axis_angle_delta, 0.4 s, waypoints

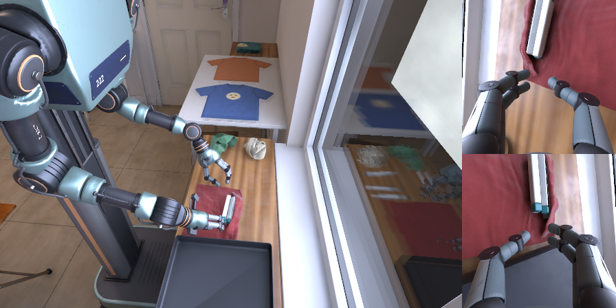R 382 -106 58, 53 35 -78, 85 -12 52, 28, tips 0 -23 146, 12 22 147, -12 22 147. L 386 106 57, 52 -36 -78, -84 -8 -53, 28, tips 0 23 145, 12 -22 147, -12 -22 146. Base. Camera 471 -617 846, -5 75 -66, 100 8 1

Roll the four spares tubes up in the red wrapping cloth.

right position: -0.6 -0.1 0.4; rotation: -0.06 0.99 0.10 4.3; gripper: 2.8; thumb: 0.0 -0.1 0.0; index: 0.0 0.0 0.0; middle: 0.0 0.0 0.0
left position: -0.6 0.2 0.4; rotation: -0.02 0.99 -0.15 4.6; gripper: 2.8; thumb: 0.0 0.0 0.0; index: 0.0 0.0 0.0; middle: 0.0 -0.1 0.0
